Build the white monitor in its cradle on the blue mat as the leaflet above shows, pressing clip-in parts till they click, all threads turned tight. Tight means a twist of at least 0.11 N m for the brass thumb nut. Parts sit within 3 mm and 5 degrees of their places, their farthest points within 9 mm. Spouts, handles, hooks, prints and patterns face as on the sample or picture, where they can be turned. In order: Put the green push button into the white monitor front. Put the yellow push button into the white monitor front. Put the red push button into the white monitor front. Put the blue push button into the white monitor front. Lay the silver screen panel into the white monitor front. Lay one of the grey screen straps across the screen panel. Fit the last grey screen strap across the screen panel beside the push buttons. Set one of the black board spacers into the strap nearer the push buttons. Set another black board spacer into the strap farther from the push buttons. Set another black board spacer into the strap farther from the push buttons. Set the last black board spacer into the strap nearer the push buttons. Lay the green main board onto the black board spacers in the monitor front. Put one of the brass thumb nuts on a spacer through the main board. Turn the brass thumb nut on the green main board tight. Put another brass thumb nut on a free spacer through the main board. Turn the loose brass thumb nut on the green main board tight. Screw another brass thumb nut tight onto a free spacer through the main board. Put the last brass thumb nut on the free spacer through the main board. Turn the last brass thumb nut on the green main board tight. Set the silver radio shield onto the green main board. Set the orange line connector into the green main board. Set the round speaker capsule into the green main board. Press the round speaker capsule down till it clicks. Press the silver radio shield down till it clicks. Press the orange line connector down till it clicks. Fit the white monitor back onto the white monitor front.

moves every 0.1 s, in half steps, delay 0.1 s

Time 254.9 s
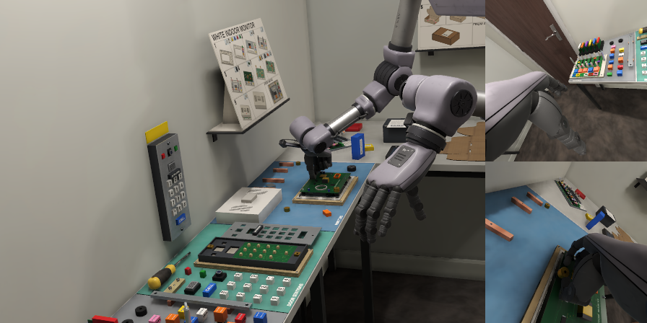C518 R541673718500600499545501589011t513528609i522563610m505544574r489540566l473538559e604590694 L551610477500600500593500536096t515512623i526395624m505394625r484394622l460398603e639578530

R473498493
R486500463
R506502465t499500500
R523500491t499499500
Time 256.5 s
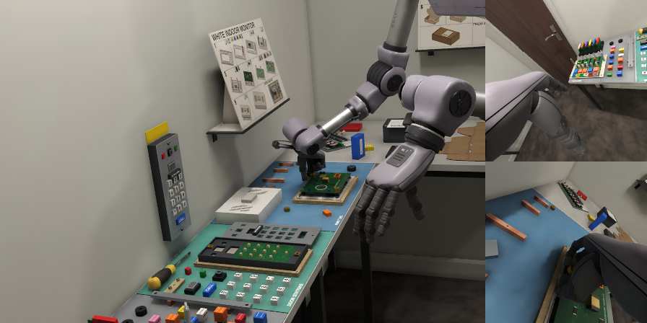C518 R538673714500600500545500589008t517531608i522563610m505544574r489540566l473538559e601590690 L551610477500600500593500536096t515512623i526395624m505394625r484394622l460398603e639578530

R534502496
R539504489
R535504504
R516500532i500497499
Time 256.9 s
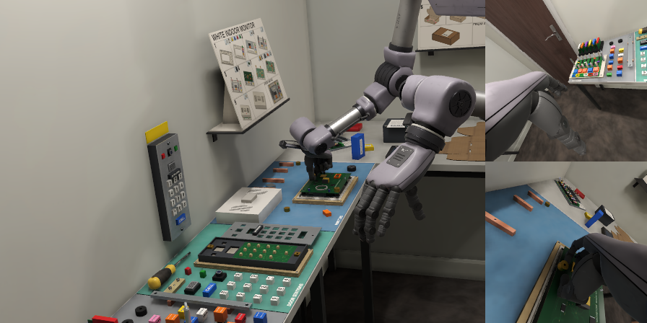C518 R545673714500600500545500589008t516530608i522563610m505544574r489540566l473538559e608591692 L551610477500600500593500536096t515512623i526395624m505394625r484394622l460398603e639578530

R492500533i500499500
R475500511
R465498510
R464498516
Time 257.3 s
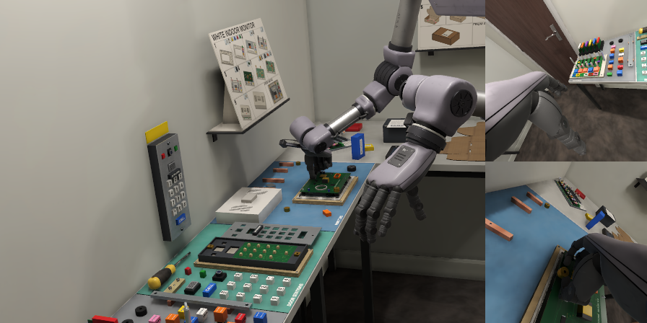C518 R541673718500600499545501589010t513528608i522562609m505544574r489540566l473538559e604590694 L551610477500600500593500536096t515512623i526395624m505394625r484394622l460398603e639578530

R471498495t503503500
R486500463t502503500
R506502463t500501500
R525500489
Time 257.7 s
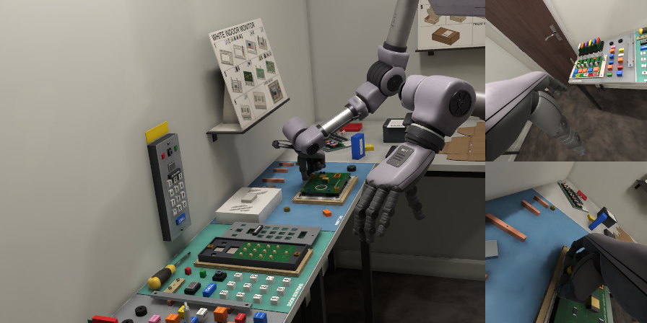C518 R538673714500600500545500589008t516531609i522563610m505544574r489540566l473538559e601590690 L551610477500600500593500536096t515512623i526395624m505394625r484394622l460398603e639578531

R534500496t499499500
R541504487i500501500
R537506504i500499499
R516502534
